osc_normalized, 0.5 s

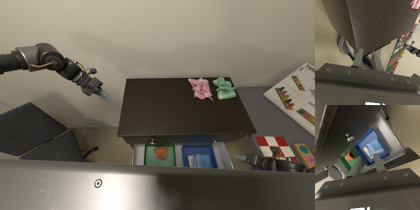R 247 -436 351, 33 28 -90, -33 -86 -39, 35. L 485 280 534, -16 -59 -79, -21 -76 61, 26. Base. Camera 120 3 1051, 54 2 -84, 4 -100 0

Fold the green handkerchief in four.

[0.128, -0.034, 0.372, 0.095, 0.110, -0.339, 0.36, 0.000, 0.000, 0.000, 0.000, 0.000, 0.000, 0.53, 0.000, 0.000, 0.000]
